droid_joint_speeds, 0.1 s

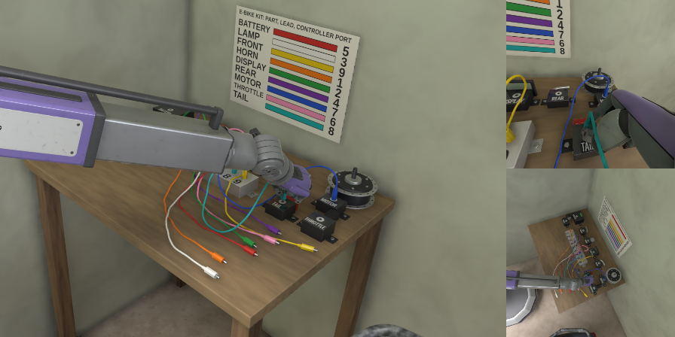R joints 16 74 214 33 -37 -3, 836 -117 60, 17 47 -87, 93 -37 -2, 0, tips 16 40 121, 16 63 122, 7 32 70, -8 29 64, -17 31 56. Torso joints 697. Base. Camera 78 -785 663, 61 63 -48, 75 -66 9

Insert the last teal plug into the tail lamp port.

[0.00, -0.02, 0.003, 0.01, 0.02, -0.01, 1.00, 0.000, 0.000, 0.000, 0.000, 0.000, 0.000, 0.000, 0.000, 0.000, 0.000, 0.000, 0.000, 0.000, 0.000, 0.000, 0.000, 0.000, 0.000, 0.00]
